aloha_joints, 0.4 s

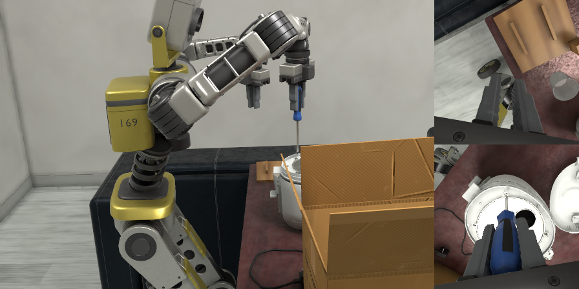R joints 126 4 -107 87 -52 81 114, 383 46 331, -3 -1 -100, 64 77 -3, 24. L joints 96 96 -87 127 96 -99 74, 291 391 243, -1 0 -100, 69 -73 0, 15. Torso joints 395. Base. Camera 128 -1618 817, 1 94 -33, 100 -4 -7
[1.683, 1.679, -1.511, 2.213, 1.669, -1.720, 1.300, 0.13, 2.194, 0.062, -1.876, 1.515, -0.901, 1.414, 1.987, 0.22, 0.395, 0.000, 0.000, 0.000]

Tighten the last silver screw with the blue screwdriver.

[1.682, 1.679, -1.512, 2.213, 1.668, -1.719, 1.299, 0.13, 2.053, 0.093, -1.750, 1.430, -1.054, 1.536, 1.092, 0.00, 0.395, 0.000, 0.000, 0.000]
